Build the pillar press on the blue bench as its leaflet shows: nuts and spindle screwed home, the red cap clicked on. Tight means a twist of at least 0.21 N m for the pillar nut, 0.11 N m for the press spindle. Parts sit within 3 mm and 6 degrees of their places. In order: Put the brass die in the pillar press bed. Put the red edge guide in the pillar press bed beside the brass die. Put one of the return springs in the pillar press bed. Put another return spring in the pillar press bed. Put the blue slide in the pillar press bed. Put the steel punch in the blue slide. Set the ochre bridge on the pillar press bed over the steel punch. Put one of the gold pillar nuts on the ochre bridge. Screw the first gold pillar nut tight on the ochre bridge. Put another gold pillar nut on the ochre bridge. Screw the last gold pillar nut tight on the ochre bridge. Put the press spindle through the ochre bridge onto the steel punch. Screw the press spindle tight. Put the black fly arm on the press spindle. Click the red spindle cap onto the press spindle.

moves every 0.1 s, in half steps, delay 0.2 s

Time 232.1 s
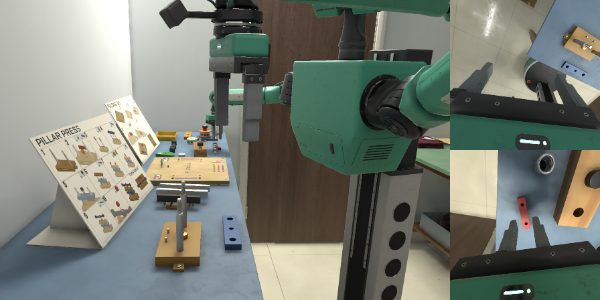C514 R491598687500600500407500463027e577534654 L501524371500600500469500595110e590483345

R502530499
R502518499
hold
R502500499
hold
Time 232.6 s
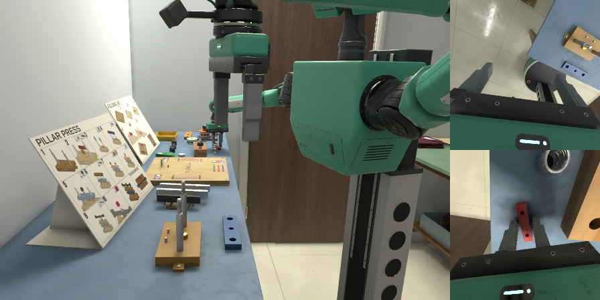C514 R491608688500600500407500463027e576535654 L501524371500600500469500595110e590483345

R504498499500500500474
hold
hold
hold
hold
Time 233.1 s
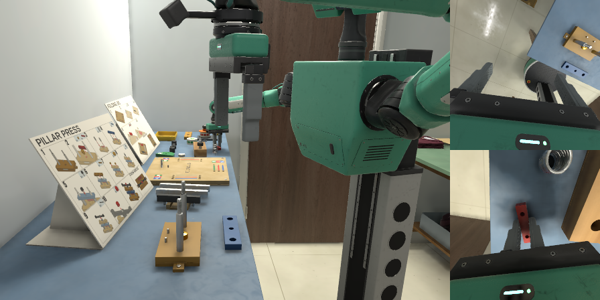C514 R492608688500600500407500463015e576535654 L501524371500600500469500595110e590483345

hold
R501486497
R501472497
R499454490e506496500
R495440478e508498499
R490436455500502500500e508494499
R483438432e502494499
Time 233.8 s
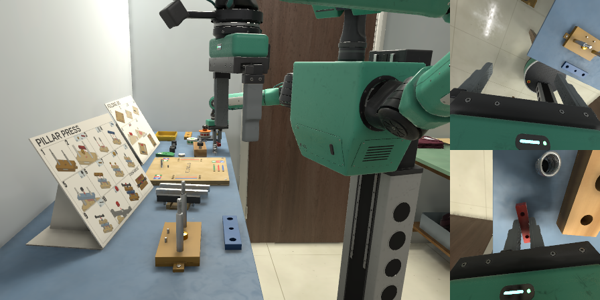C514 R491599686500600500407500463015e578534654 L501524371500600500469500595110e590484346

R479448414500504500500e496494501
R475458401e492492502
R475468395500504500500e484496503
R474472393497504499500e476498503
R474478391497504499500e468498504
